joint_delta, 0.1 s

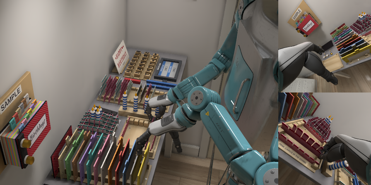R joints 6 25 -47 111 -21 -78 68, 381 -166 59, 9 -7 -99, 96 -25 11, 0, tips 15 41 124, 24 53 125, 6 53 125. L joints 40 59 -48 139 35 -88 64, 390 230 267, 0 0 -100, -100 0 0, 96, tips 15 12 123, 21 -106 124, 4 -106 125. Torso joints 436. Base. Camera 480 1007 1016, -2 -82 -57, -100 0 3

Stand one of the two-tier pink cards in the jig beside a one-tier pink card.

R499498504493506506505500t500508497i498495498m500497499
